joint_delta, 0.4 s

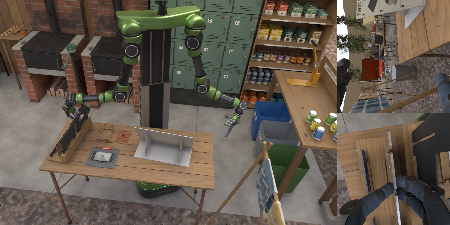R joints 102 9 81 -20 -64 -160, -65 -666 145, -8 21 -97, 52 84 14, 0, tips 0 -7 144, 12 7 146, -12 7 147. L joints 59 11 64 32 -92 -119, 413 419 160, 53 -81 -24, -14 20 -97, 126, tips 0 75 145, 12 -74 147, -12 -74 147. Torso joints 827. Base. Camera 1674 -557 1565, -72 28 -64, 33 94 4

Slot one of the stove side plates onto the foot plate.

R499497556507450482500t500522486i500482491m500480489 L500501498500501499500 B500500500
